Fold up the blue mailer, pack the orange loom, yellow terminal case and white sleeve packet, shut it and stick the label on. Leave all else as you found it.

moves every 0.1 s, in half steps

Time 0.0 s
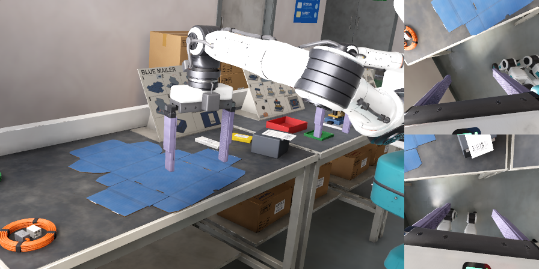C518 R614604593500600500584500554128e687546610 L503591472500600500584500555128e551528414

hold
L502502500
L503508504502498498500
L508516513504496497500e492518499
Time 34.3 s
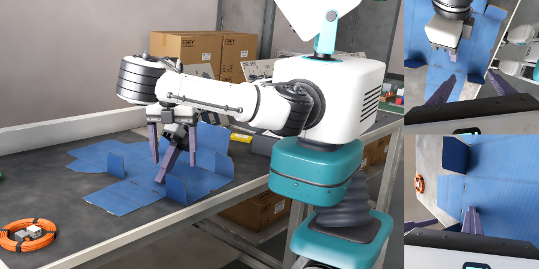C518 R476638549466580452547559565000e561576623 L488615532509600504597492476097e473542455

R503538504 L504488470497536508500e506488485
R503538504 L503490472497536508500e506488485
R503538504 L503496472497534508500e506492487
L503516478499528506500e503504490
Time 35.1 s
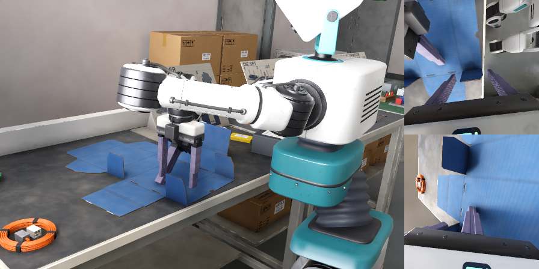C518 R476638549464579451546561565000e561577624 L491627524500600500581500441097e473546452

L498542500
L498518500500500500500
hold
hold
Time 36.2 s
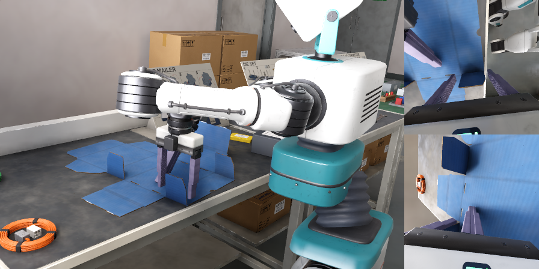C518 R476638549464579451546561565000e561577624 L490632524500600500581500441097e473549453

hold
L485500504
L473498507
L477494507
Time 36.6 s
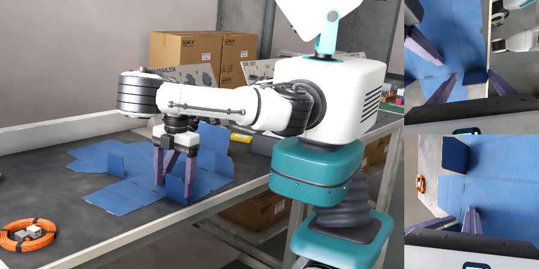C518 R476638549464579451546561565000e561577624 L488632525500600500581500441098e473549453

L485488504
L487486506
L485484510
L480476516e501480510
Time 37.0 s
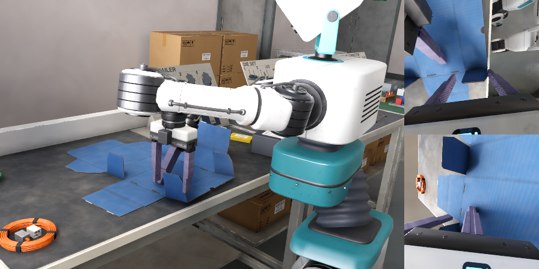C518 R476638549464579451546561565000e561577624 L486628526501600499581499441098e473548453

L471468519
L465468524
L460472529
L456480531
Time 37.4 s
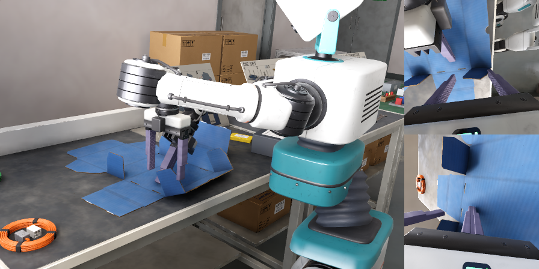C518 R476638549464579451546561565000e561577624 L481621530502600499581498441098e473544456

L452486530
L452494532
L454502532
L454510532
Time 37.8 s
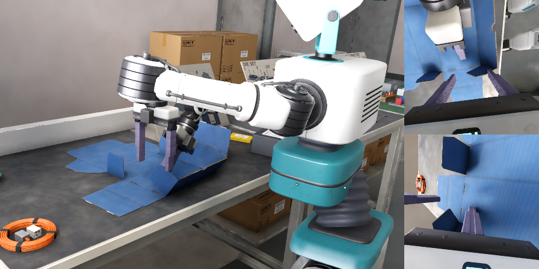C518 R476638549464579451546561565000e561577624 L473618536502600499581498441098e472543461

L454516532
L456522531
R503530504 L460526527e498506520
R510496513 L471526519e499506512
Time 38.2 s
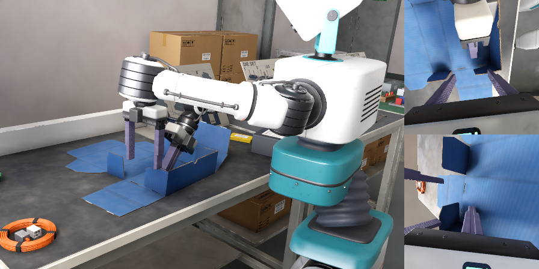C518 R476638549465580451546561565000e561577624 L464620542501600499581498441097e471544467

R517458522504502497500 L483522508e499506506
R520428519508504503500 L494518501e500504498
R520418502513504508500
R522434489519506512500
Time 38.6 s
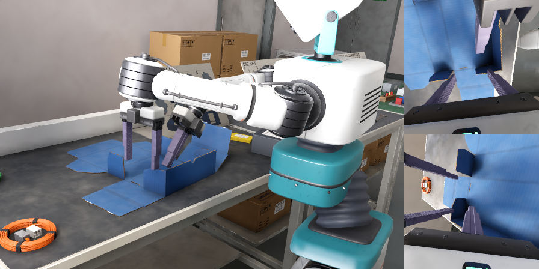C518 R481623551460582458546557568000e564568629 L463621542502600500581498442097e471544469

R523448479524510517500 L498516498
R524452473526510517500
R526458471524510517500
R534488468517508512500
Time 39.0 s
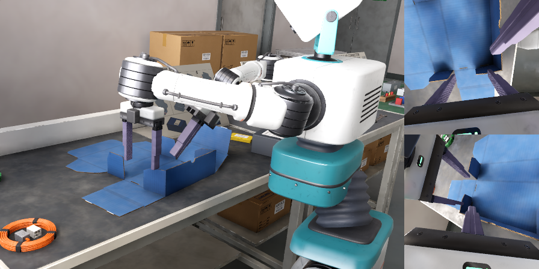C518 R487613545446581476544551574000e560557627 L463621542502600500581499442097e471544469

R541520465509504505500
R527534477
R507534491502500500500
R500532500
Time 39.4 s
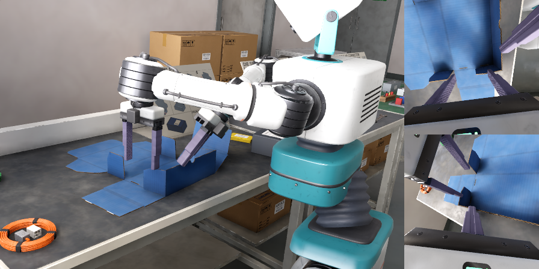C518 R491619541444580480543549575000e558559624 L463621542501600499581499441097e471544469

R500534500
R500534498
hold
hold
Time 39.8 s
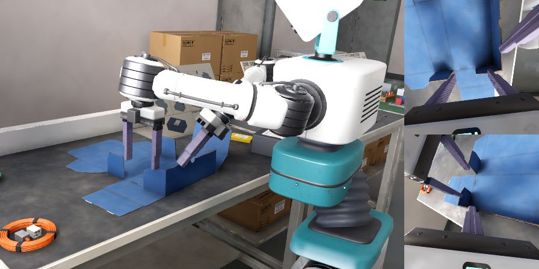C518 R491619541442579480542550576000e558560624 L463621542501600500581499441097e471544469

L494478501
L487444508
L460448529
R500532500 L435480548
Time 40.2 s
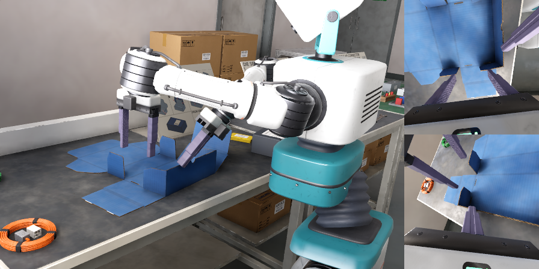C518 R492619541442579480542550576000e558560624 L458612546500600500581500441097e472542471

L424500559500502500500e505502575
L426508559e510504578
L440530547
L458556531
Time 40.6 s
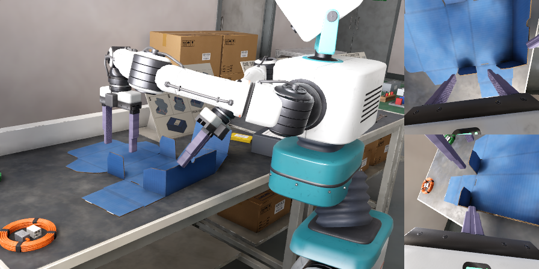C518 R492619541442579480542550576000e558560624 L444616557501600500580499441097e473544488

L476580517
L489588507
L496570500
L496542500
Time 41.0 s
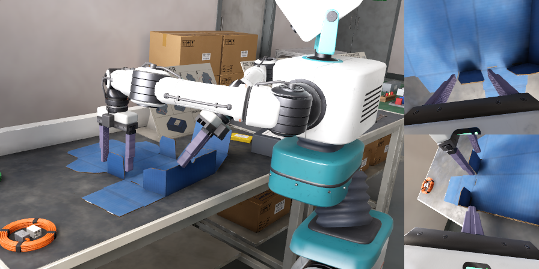C518 R492619541442579480542550576000e558560624 L442631559500600500580500441097e473553491

L498520500
hold
L507502493
L514500488
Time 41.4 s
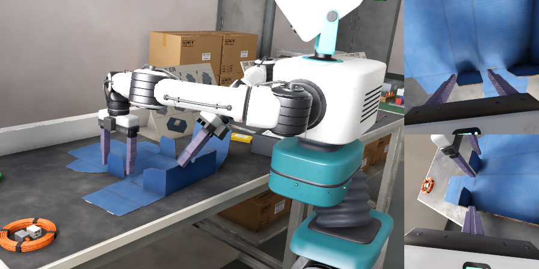C518 R492619541442579480542550576000e558560624 L444632558500600500580500441097e473554490

L511494489e496486483
L509490493
L509488491
L509488489
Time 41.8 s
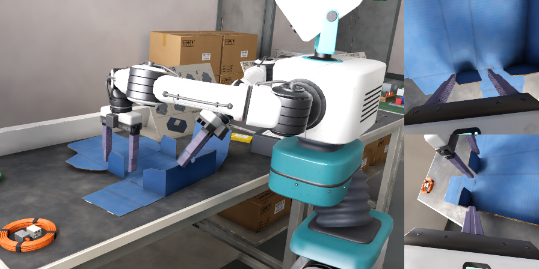C518 R491619541442579480542550576000e558560624 L445629557498600501581502441098e472551487

L516480486
L523472481497500496500
L529472475
L536476472495500493500
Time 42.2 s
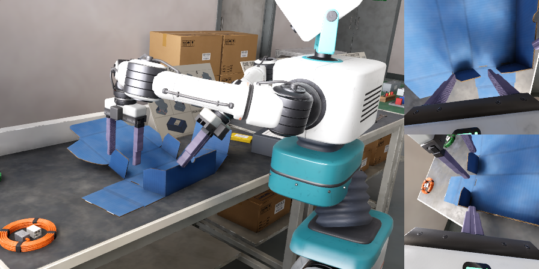C518 R491619541442579480542550576000e558560624 L449622554498600501581502441098e472547482

L538484469493500491500
L540490467493500491500e499488478
L543498465493500491500e499490476
L541504465493500491500e499494476
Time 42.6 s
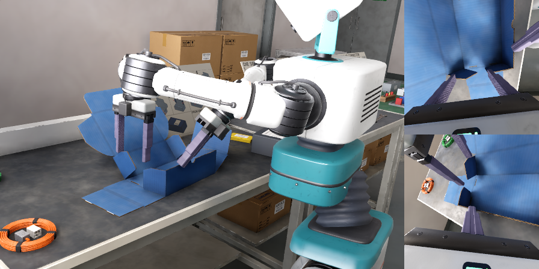C518 R492619541442579480542550576000e558560624 L457617548500600500581500441098e472544476

L541510465493500491500
L541518465
L540524467495500491500
L536528470
